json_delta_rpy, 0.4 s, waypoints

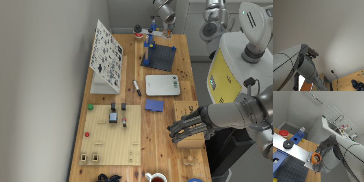R 187 -614 246, -4 2 -100, -50 -87 0, 34, tips 14 23 134, 26 74 135, 7 73 135, -12 47 60. L 384 287 659, 49 3 -87, -87 -1 -49, 104, tips 9 10 133, 25 -112 135, 6 -113 135, -11 -113 131. Base. Camera 571 541 1229, -9 -58 -81, -99 16 0

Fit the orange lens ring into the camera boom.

{"right": {"position": {"x": -0.4, "y": 2.1, "z": -7.7}, "grip": 0.19, "thumb": {"thumb_x": 1.0, "thumb_y": 15.8, "thumb_z": -3.2}, "index": {"index_x": -1.2, "index_y": -7.8, "index_z": -1.8}, "middle": {"middle_x": -0.2, "middle_y": -7.7, "middle_z": -2.7}, "ring": {"ring_x": 0.0, "ring_y": 0.1, "ring_z": 0.0}}, "left": {"position": {"x": 0.5, "y": 0.6, "z": 0.0}}}
